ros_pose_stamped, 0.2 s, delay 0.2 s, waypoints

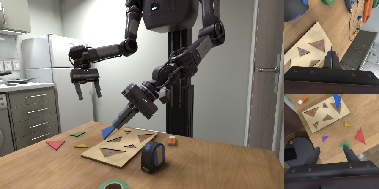R 537 -120 151, 11 44 -89, 97 -26 -1, 70. L 622 124 96, 60 -44 -66, 57 -34 75, 3. Camera 962 474 258, -79 -59 -15, -59 80 -3
right_pose: {position: {x: 0.5365, y: -0.1205, z: 0.1508}, orientation: {x: -0.773, y: -0.591, z: -0.182, w: 0.143}}
right_gripper: {position: 0.0696}
left_pose: {position: {x: 0.6217, y: 0.1241, z: 0.0963}, orientation: {x: 0.800, y: 0.438, z: 0.174, w: 0.372}}
left_gripper: {position: 0.0029}

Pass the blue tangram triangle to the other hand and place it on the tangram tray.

right_pose: {position: {x: 0.5367, y: -0.1204, z: 0.1507}, orientation: {x: -0.773, y: -0.591, z: -0.182, w: 0.144}}
left_pose: {position: {x: 0.6247, y: 0.1282, z: 0.0830}, orientation: {x: 0.787, y: 0.479, z: 0.188, w: 0.340}}
left_gripper: {position: 0.0000}
